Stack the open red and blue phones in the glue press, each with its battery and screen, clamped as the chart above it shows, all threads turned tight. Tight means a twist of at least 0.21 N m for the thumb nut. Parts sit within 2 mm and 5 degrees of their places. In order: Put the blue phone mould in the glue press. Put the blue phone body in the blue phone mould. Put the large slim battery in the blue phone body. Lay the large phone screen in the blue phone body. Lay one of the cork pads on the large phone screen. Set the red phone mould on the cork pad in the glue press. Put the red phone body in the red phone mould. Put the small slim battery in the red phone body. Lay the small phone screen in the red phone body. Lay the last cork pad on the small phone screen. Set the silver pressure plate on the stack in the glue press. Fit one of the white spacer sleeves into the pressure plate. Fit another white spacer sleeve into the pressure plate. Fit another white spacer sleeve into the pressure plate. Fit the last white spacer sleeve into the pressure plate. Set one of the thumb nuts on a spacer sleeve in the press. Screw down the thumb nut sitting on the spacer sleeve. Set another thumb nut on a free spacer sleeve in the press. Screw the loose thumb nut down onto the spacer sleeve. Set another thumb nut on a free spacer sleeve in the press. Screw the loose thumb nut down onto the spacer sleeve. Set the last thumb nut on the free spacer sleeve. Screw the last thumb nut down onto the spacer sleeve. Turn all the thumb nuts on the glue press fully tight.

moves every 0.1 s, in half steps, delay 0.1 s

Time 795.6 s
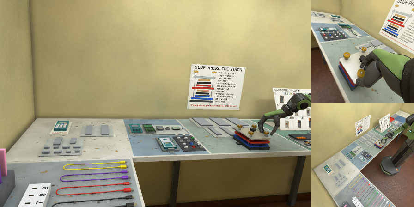C513 R655598546482597484428498569036t515521624i521572625m504572625r488573622e754537532

R498500495519476483500
R498500495521472484500
R498500495522468486500
R498500495521466488500
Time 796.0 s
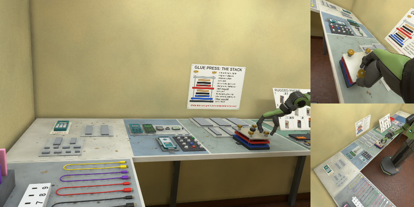C513 R655598545496600497416498554036t515521624i521572625m504572625r488573622e751541528

R500502496522466490500
R500502496524464489500
R500502496525462491500
R501500493525460493500
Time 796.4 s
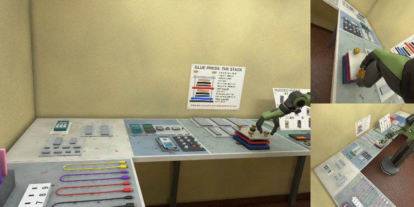C513 R655598545503599514405498530036t515521624i521572625m504572625r488573622e750542525

R504502494524460496500
R504502494525462498500
R504504494526464499500
R503502497524466500500
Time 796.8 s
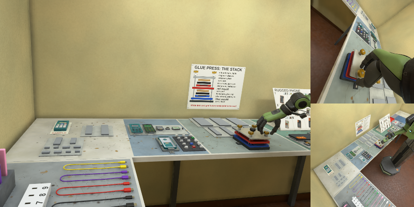C513 R656598545499595532400498501036t515521624i521572625m504572625r488573622e753541523

R503502497515478500500
hold
hold
hold
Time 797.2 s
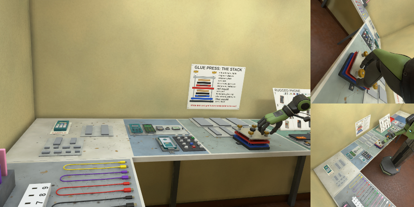C513 R656598545494591541401499488036t515521624i521572625m504572625r488573622e754540522

Rt500504500i500495500m500496500r500495500
hold
Ri500495500m500496500r500495500
Rt500503500i500495500m500496500r500495500
Rt500503500i500495500m500496500r500495500
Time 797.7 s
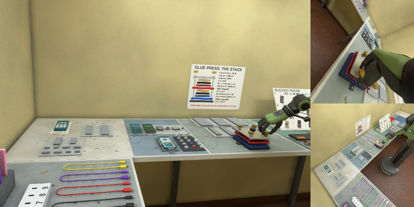C513 R656598545494591540401499488028t515525624i521567625m504568625r488568622e754540522

Ri500495500m500496500r500495500
Rt500503501i500500499m500496501r500495500
Rt500499500i500501499m500496500r500495500
Rt500504499i500495499m500499500
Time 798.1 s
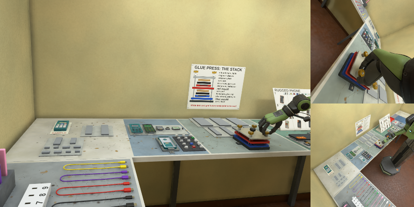C513 R656598545494591540401499488023t515527625i521565625m504564626r488561622e754540522

Rt501515496i500488498m500497498
Rt501517495i500487497m500496497
Rt502519494i499487496m500495497
R500498500494508501500t502520494i499486496m501495498
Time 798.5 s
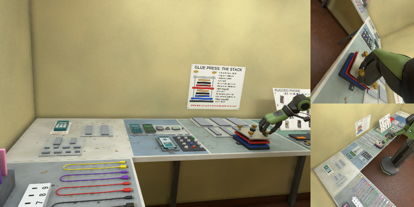C513 R656598545494591540401499488020t515529624i522564626m504563625r488559622e754540522

R498496501485520500500t503521493i499484495m501493498r500498500
R497496503480528500500
R497496503478532501500t504523492i498483494m500492497
R496496502478532501500t505525491i498482493
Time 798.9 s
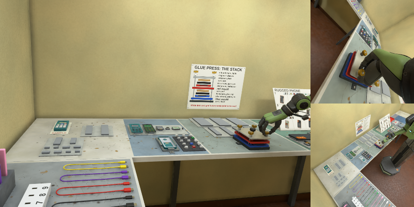C513 R656598545499595531400498504019t514529624i522563626m504563625r488557622e752541523

R496496502479532503500t505526490i498481493m500492497
R497496503480532504500t507529489i499480493m501491497
R497496503480532504500
R497496503481532506500t508530488
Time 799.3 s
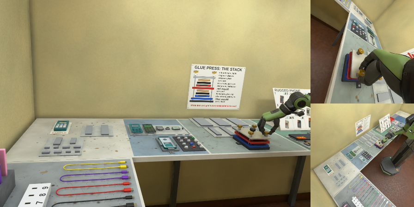C513 R655598545502599515404498527019t513529624i522562626m504563625r488557622e750542525

R500498504480532509500
R501498506478534510500
R501498506479534512500t503528489i498484493m500490496
R501498506483526510500
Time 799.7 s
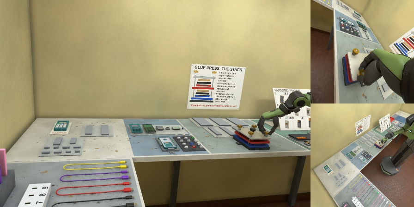C513 R655598544498600500413498550017t515530624i522559625m505564625r488557622e751541528

hold
R500498504498504501500t507529489i498486494m500488496
hold
hold
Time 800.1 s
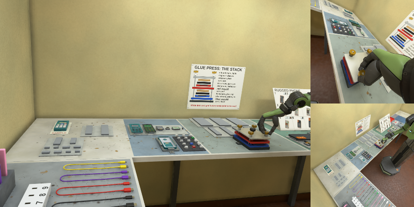C513 R655598544494600494418498557018t514529624i522559625m504564626r488557622e752540528

Rt509529488
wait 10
Rt509529488
hold
hold
hold
hold
R502498505
R503498507
hold
hold
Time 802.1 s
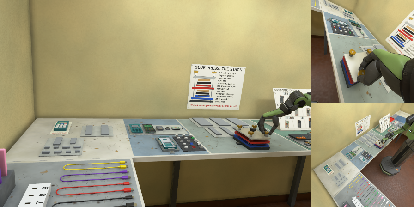C513 R655598545494600494418498557018t515529624i522559625m504565626r488557622e752540529

hold
hold
hold
hold
hold
Rt509529488i498484493
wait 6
Rt508533485i497481491m501487494
Rt509536483i497480490m501486494
Rt509537482i497479490
hold
hold
Ri493478489
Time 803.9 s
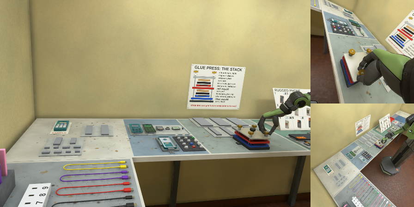C513 R656598545494600494418498557016t518530624i527558625m504564625r488557622e752540529

hold
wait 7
R497498503
R496498506
R494498507i494477488
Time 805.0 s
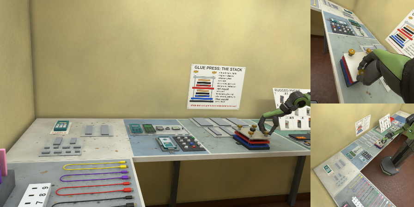C513 R655598545494600494418498557016t518530624i526558625m504563625r488557622e752540529

hold
R494498507
hold
Ri496478489
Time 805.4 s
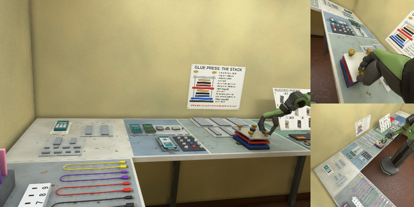C513 R655598545494600495418498557017t517529624i525558625m504563625r488557622e752540529

hold
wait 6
R497498503497506503500t504522492i496486494m501493497
R499498503492510506500t500502500i499499500m500499500
R499498503492512506500t501498500i500501500m500501500r500502500
